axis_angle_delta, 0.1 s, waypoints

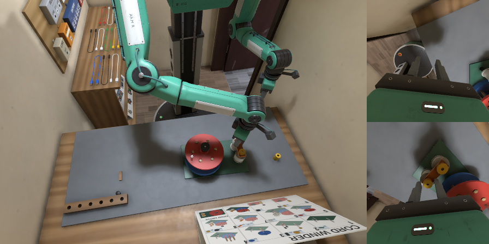R 539 62 119, 0 0 -100, 68 -73 0, 35. L 344 260 130, 1 1 -100, 81 -58 0, 40. Base. Camera 872 -260 851, -54 14 -83, 24 97 0

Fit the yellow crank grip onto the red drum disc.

right position: 0.1 -0.2 1.2; rotation: -0.17 0.04 -0.98 0.2
left position: 1.4 -0.2 -0.3; rotation: -0.66 0.58 0.48 0.6
base: 0.0 0.0 0.0
